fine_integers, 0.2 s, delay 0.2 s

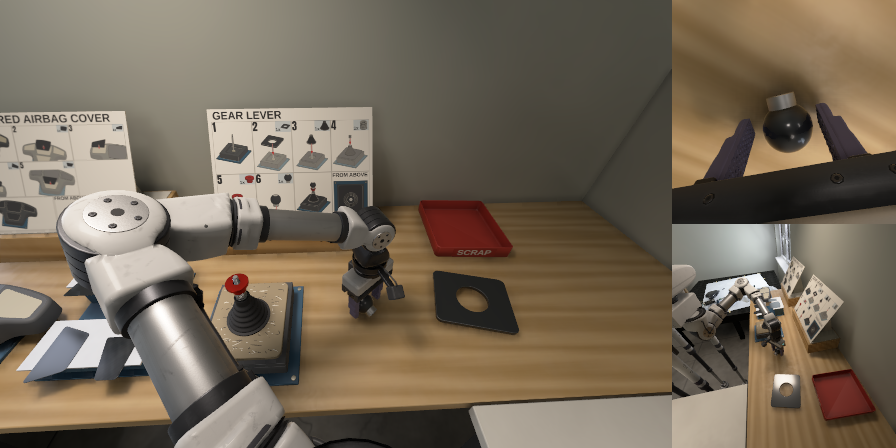R 643 3 26, -1 -1 -100, -78 62 0, 64. Base. Camera 255 13 576, 76 12 -63, 15 -99 0
64278,287,2612,13644,-28193,90,6435,0,0,0

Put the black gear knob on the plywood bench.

64164,371,2612,13637,-28192,99,6435,5,2,2
